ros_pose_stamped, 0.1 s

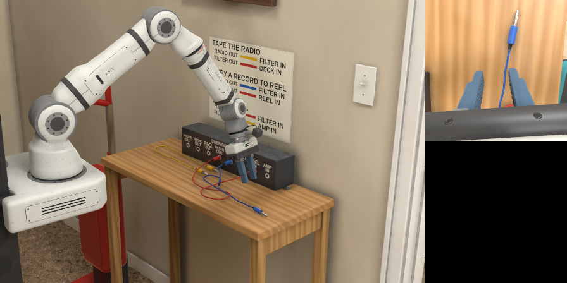R 633 -165 92, 7 -31 -95, -98 -22 0, 32. Camera -571 -1616 879, 56 76 -33, 81 -59 0
pose: {position: {x: 0.6330, y: -0.1651, z: 0.0920}, orientation: {x: 0.771, y: -0.617, z: 0.125, w: 0.098}}
gripper: {position: 0.0325}

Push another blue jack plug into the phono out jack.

pose: {position: {x: 0.6233, y: -0.1911, z: 0.0806}, orientation: {x: 0.718, y: -0.676, z: 0.121, w: 0.115}}
